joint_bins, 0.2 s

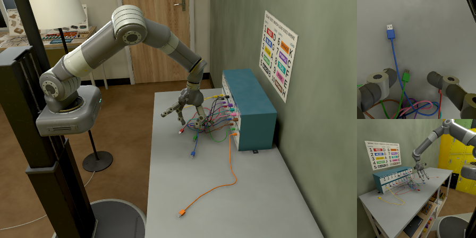R joints 19 51 44 101 154 -70 97, 559 95 129, -16 -13 -98, -85 53 6, 44, tips 0 -41 177, 30 125 157, 0 26 178, -30 124 157. Torso joints 889. Base. Camera 510 -1015 893, 0 83 -55, 100 -4 -5

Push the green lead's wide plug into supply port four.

131 131 128 129 126 132 143 55 128 130 127 128 128 128 128 127 128 128 128 128 128 128 128 128
